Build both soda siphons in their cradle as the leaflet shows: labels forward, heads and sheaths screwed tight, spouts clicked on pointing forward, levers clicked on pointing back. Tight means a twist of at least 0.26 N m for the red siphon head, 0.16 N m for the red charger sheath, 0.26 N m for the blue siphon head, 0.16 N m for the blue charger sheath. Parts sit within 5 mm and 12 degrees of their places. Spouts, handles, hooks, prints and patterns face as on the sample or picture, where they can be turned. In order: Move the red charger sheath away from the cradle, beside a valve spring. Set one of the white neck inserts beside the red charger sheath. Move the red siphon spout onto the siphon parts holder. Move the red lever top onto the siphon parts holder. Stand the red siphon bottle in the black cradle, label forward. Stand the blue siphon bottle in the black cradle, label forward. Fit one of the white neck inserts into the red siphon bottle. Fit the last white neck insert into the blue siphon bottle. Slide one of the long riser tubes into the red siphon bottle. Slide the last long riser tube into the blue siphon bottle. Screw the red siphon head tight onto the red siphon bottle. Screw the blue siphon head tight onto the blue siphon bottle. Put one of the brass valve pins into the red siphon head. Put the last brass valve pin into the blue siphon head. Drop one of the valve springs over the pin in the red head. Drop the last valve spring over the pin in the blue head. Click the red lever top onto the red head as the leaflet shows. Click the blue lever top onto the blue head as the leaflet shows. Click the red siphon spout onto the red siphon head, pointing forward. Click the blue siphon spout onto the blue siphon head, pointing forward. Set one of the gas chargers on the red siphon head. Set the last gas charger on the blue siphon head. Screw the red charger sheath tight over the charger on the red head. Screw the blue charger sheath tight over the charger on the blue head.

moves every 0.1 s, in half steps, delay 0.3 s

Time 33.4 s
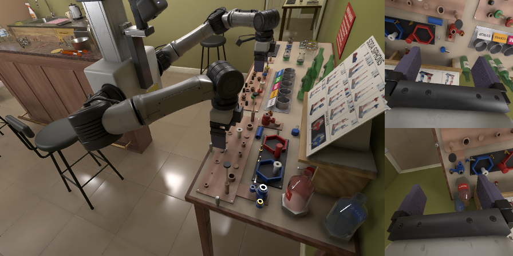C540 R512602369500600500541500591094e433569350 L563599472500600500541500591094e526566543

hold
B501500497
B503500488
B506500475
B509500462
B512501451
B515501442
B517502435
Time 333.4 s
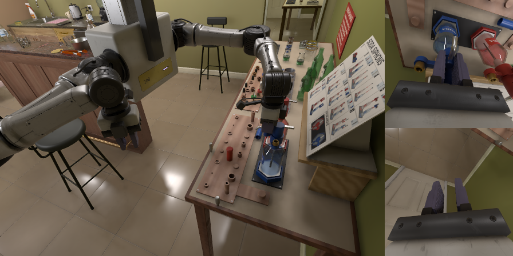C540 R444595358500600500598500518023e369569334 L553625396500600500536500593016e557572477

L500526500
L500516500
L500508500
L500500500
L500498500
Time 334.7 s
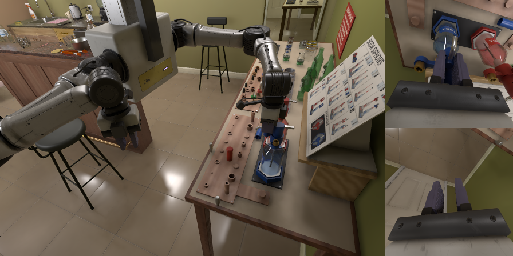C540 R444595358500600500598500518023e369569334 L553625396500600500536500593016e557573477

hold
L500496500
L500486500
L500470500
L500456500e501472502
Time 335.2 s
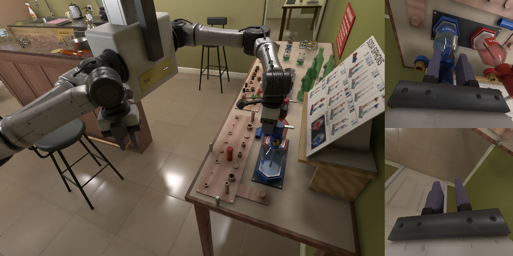C540 R444595358500600500598500518023e369569334 L553624396499600500536500593030e557573477

L498448501e500466500
L497444503e501466502
L481454513500500500513
L459464528
L440492539500502500500
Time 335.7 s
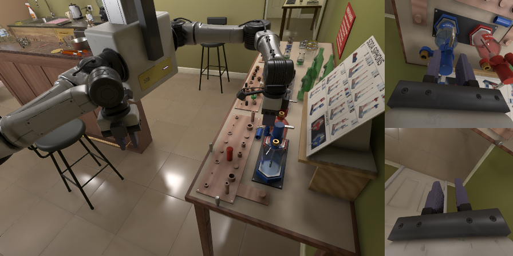C540 R444595358500600500598500518023e368569334 L553612396499600500536500593030e557566478

L428526547
L426556548e511526526
L429572545500502500500e509532520
L435578543e505538515
L438582541501502502500e502546510
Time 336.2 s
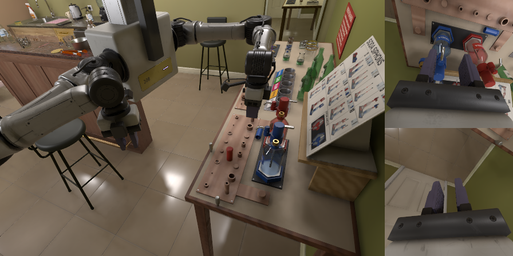C540 R444595358500600500598500518023e368569334 L537614407500600500537500593043e560566485

Re500498500 L440582539501502502500e502544506
L441584536500502500500e496550501
L440586539500502500500e496554501
L440580539500502500500
L442582538
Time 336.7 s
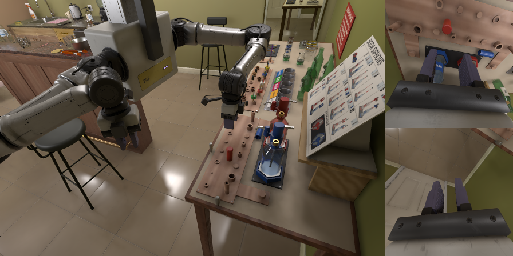C540 R444595358500600500598500518023e368568335 L522634417500600500538500592043e561575487

L445580535501502502500
L451576530
L466570523500502500500
L479556514
L491538505
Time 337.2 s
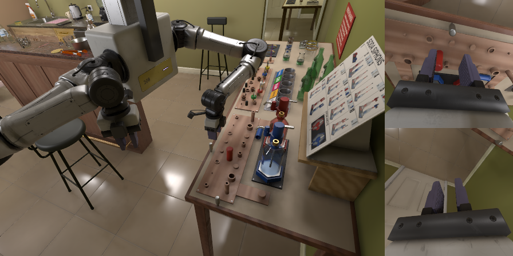C540 R444595358500600500598500518023e368569334 L506656427499600500540500592043e559590487

L498520501
L501508502
hold
L500500500
hold
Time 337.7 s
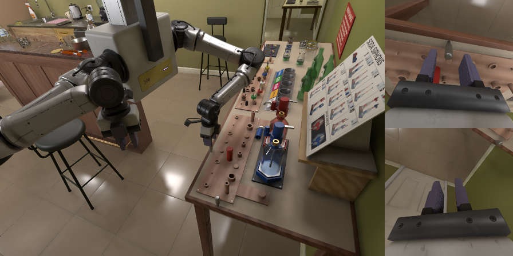C540 R444595358500600500598500518023e368569334 L502667429499600500540500592043e556600487

L502504499
L502510499e499498498
L501520497
L503526497
L502528499
L500522500
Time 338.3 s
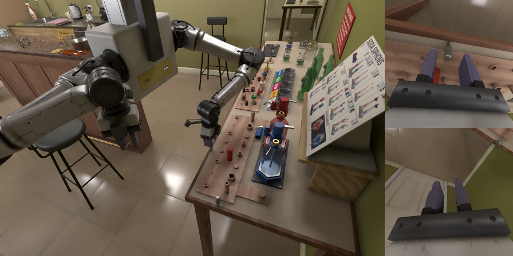C540 R444595358500600500598500518023e368569334 L502669429499600500540500591043e556600487

L500516500
hold
hold
L500498500499502498470
hold
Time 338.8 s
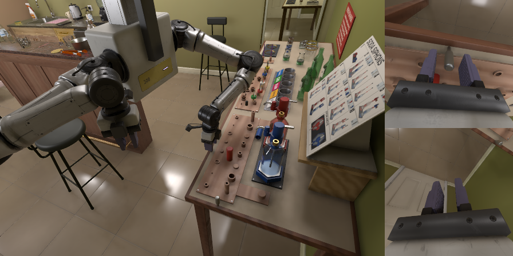C540 R444595358500600500598500518023e368568334 L502675429499600500540500591043e554603487

L499500498500500500500
L500500500
hold
hold
hold
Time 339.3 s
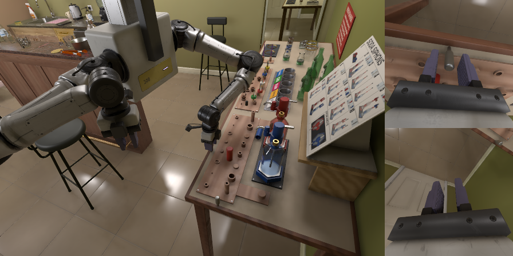C540 R444595358500600500598500518023e368568334 L502675429500600500541500591033e554603487

hold
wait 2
L500490500
L502478499
L508460499
L520446497
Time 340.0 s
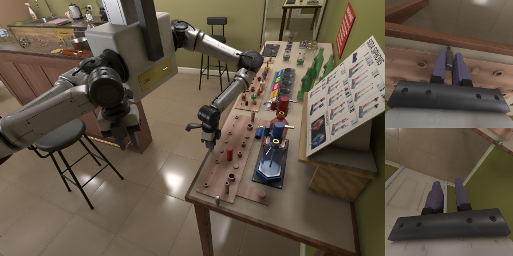C540 R444595358500600500598500518023e368568334 L502675429500600500541500591015e554603487

L544436493e523448517
L567432491e526438525
L577430489e524442530
L579434488e522444532
L581434488
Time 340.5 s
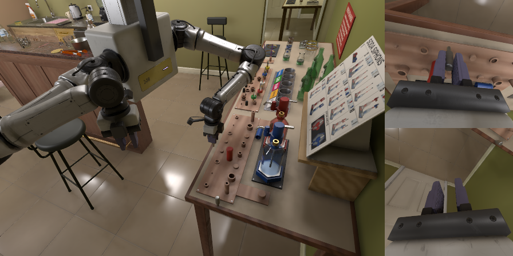C540 R444595358500600500598500518023e368568335 L507663428500600500541500591015e558595489

L581434488
L581432488
L581434490
L581434488
L581434488
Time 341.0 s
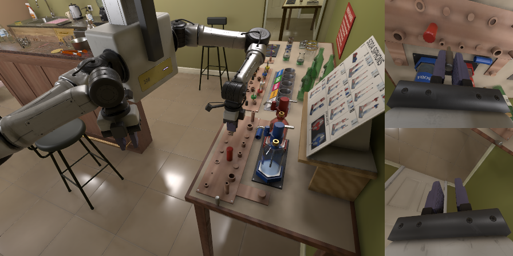C540 R444595358500600500598500518023e368569334 L529644425500600500541500591015e563580497

L581434488
L581434488e501460508
L579434488
L577436489
L569450490
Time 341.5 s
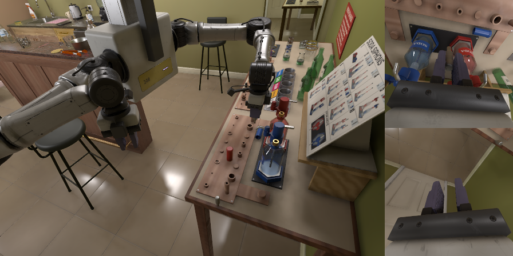C540 R444595358500600500598500518023e368569334 L551626422500600500541500591015e565570502

L559470492
L537494495
L516510496
L504512499
hold
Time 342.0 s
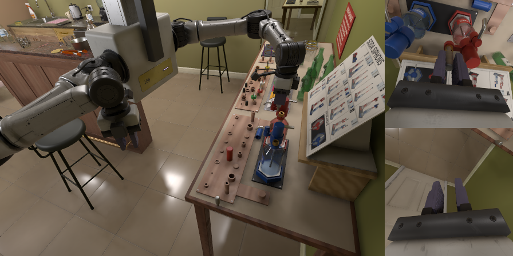C540 R444595358500600500598500518023e369569334 L571612419499600500541500591015e564563500

L500500500
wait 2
L502504499
L504508499
L502512499
L500512500
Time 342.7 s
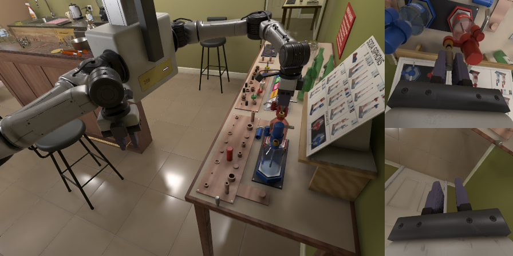C540 R444595358500600500598500518023e369569334 L573613419500600500541500591015e564564500

L500512500
L500512500
L500510500
L500508500
hold
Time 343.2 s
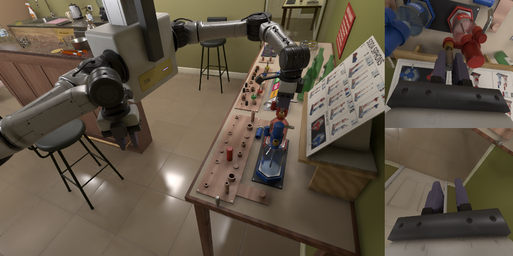C540 R444595358500600500598500518023e369569334 L573616419500600500541500591015e564566500

hold
hold
R506508500500500500519 L500500500500500500514
R517518500 L500498500
R532536501 L500490500
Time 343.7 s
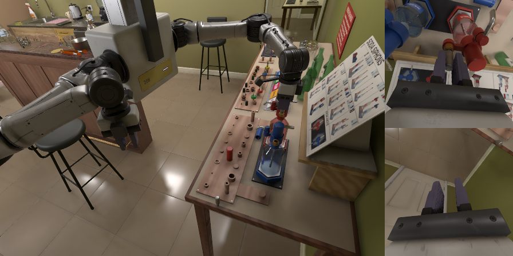C540 R444595358500600500598500518023e369569334 L573618419500600500541500591015e564567500

R547552500500502500500 L500478500e499482504
R560566502 L500464500
R571578502500502500500 L499452504
R575584502500504500500 L495456521
R575584502 L492464543
